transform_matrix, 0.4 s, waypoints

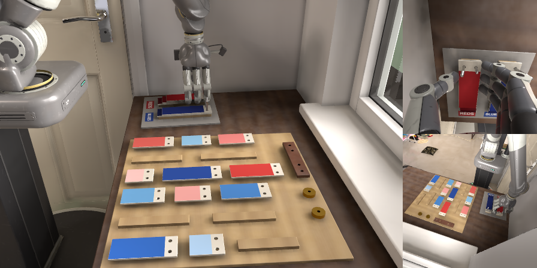R 476 269 42, 2 0 -100, 13 -99 0, 47, tips 0 -37 175, 30 33 178, 0 33 178, -30 33 178. Camera 549 -877 548, -5 86 -50, 100 4 -2
matrix: 0.992 0.128 0.015 0.476 0.128 -0.992 -0.002 0.269 0.015 0.004 -1.000 0.042; gripper: 0.047; thumb: 0.000 -0.037 0.175; index: 0.030 0.033 0.178; middle: 0.000 0.033 0.178; ring: -0.030 0.033 0.178

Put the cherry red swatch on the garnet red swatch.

matrix: 0.992 0.128 0.017 0.476 0.128 -0.992 -0.001 0.269 0.017 0.003 -1.000 0.042; gripper: 0.051; thumb: 0.000 -0.039 0.176; index: 0.030 0.035 0.178; middle: 0.000 0.035 0.178; ring: -0.030 0.035 0.178
